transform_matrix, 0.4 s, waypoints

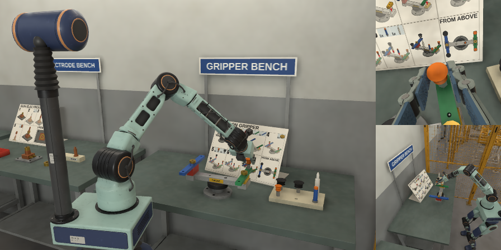R 572 -436 1011, 76 -18 -63, -23 -97 0, 32. Base. Camera -952 -464 1581, 95 20 -25, 20 -98 -3
matrix: 0.612 -0.233 0.755 0.572 -0.150 -0.972 -0.178 -0.436 0.776 -0.004 -0.631 1.011; gripper: 0.032
base: 0.000 0.000 0.000

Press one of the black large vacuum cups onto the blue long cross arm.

matrix: 0.611 -0.234 0.757 0.571 -0.151 -0.972 -0.179 -0.436 0.777 -0.005 -0.629 1.013; gripper: 0.048
